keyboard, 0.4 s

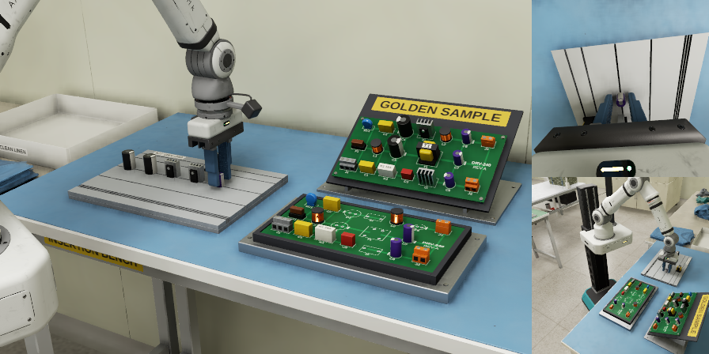R -112 517 1243, 0 100 -1, -52 -1 -85, 28. Base. Camera 553, -2 39 92, 100 5 0

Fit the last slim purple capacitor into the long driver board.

> a1 x28
